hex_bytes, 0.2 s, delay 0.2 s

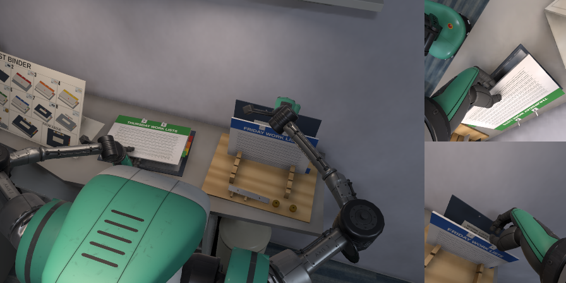R 258 928 857, 7 97 25, 29 -26 92, 6, tips 16 39 122, 23 59 124, 6 59 124, -10 40 65, -21 39 59. L -239 1137 865, 34 45 83, 16 -89 42, 5, tips 15 -36 125, 21 -55 125, 4 -56 125, -13 -56 122, -27 -57 111. Base. Camera 2050, 4 77 63, 100 -5 0

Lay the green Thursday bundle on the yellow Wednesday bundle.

8097BA8E7800800800DB98008008008008008008008008008008008008008008007F17C57D0956800803DC67FF7ED80480280E7FD80080E8008008047F47E97D77FF800800800
